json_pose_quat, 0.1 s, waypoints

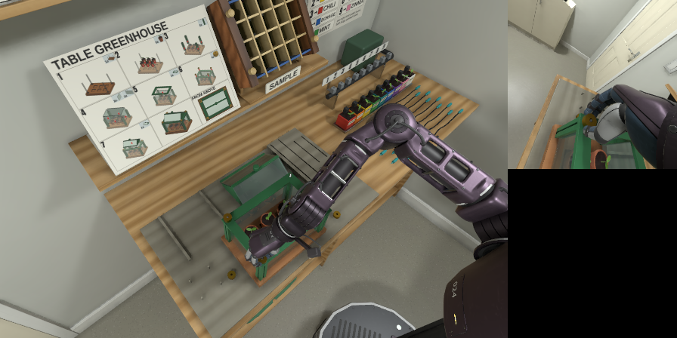R 538 22 172, 0 -1 -100, 79 62 -1, 15, tips 8 25 104, 21 50 105, 6 54 105, -8 34 53, -17 33 48. Base. Camera 470 301 926, 20 -57 -80, -94 -35 2
{"arm": {"position": [0.538, 0.022, 0.172], "rotation": [0.001, 0.438, 0.899, -0.003], "gripper": 0.015, "thumb": [0.008, 0.025, 0.104], "index": [0.021, 0.050, 0.105], "middle": [0.006, 0.054, 0.105], "ring": [-0.008, 0.034, 0.053], "little": [-0.017, 0.033, 0.048]}, "base": [0.000, 0.000, 0.000]}

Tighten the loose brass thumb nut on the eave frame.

{"arm": {"position": [0.539, 0.021, 0.172], "rotation": [0.001, 0.582, 0.813, -0.002], "gripper": 0.001, "thumb": [0.018, 0.052, 0.092], "index": [0.018, 0.037, 0.099], "middle": [0.004, 0.039, 0.097], "ring": [-0.008, 0.034, 0.050], "little": [-0.017, 0.033, 0.045]}}
